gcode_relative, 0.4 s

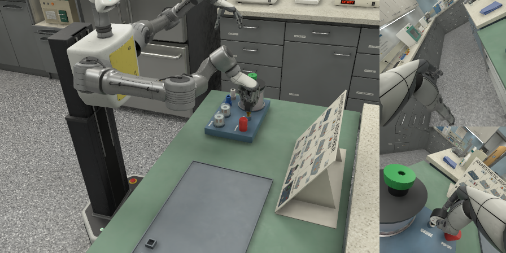R 646 65 122, 1 1 -100, 99 -11 1, 8, tips 16 34 133, 17 68 135, 7 49 67, -11 47 60. L 441 540 275, 0 -1 -100, -93 -36 1, 104, tips 9 10 133, 25 -112 135, 7 -113 135, -11 -113 131. Base. Camera 888 -1304 954, -29 77 -56, 95 31 -7

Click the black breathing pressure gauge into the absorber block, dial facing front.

T1 G91 G1 X1.3 Y-0.3 Z8.5 A0.0 B0.0 C0.0 S0.0
T1 M100 (thumb) -4.9 -0.5 0.7
T1 M100 (index) 0.0 0.9 1.2
T2 G91 G1 X1.2 Y0.0 Z-0.5
